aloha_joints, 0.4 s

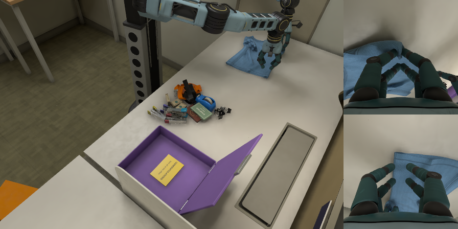R joints 81 -5 -99 44 -94 73 45, 573 32 807, 9 3 -100, -99 -9 -10, 21, tips 19 -19 131, 19 19 131, -19 19 131, -19 -19 131. L joints 74 40 -88 69 -85 62 -36, 594 203 803, 14 -32 -94, 47 -81 34, 0, tips 19 6 132, 19 -10 133, -19 -5 132, -19 5 132. Torso joints 652. Base. Camera 586 -1025 1563, -29 57 -77, 89 45 0
[1.298, 0.706, -1.543, 1.206, -1.478, 1.081, -0.620, 0.00, 0.019, 0.006, 0.132, 0.019, -0.010, 0.133, -0.019, -0.005, 0.132, -0.019, 0.005, 0.132, 1.408, -0.090, -1.722, 0.766, -1.645, 1.276, 0.792, 0.19, 0.019, -0.019, 0.131, 0.019, 0.019, 0.131, -0.019, 0.019, 0.131, -0.019, -0.019, 0.131, 0.652, 0.000, 0.000, 0.000]

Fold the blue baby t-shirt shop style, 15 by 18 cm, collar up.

[1.297, 0.707, -1.543, 1.206, -1.477, 1.081, -0.621, 0.00, 0.019, -0.013, 0.122, 0.019, 0.017, 0.118, -0.019, 0.018, 0.118, -0.019, -0.018, 0.118, 1.402, -0.123, -1.724, 0.678, -1.640, 1.291, 0.772, 0.20, 0.019, -0.019, 0.132, 0.019, 0.019, 0.132, -0.019, 0.019, 0.132, -0.019, -0.020, 0.131, 0.652, 0.000, 0.000, 0.000]
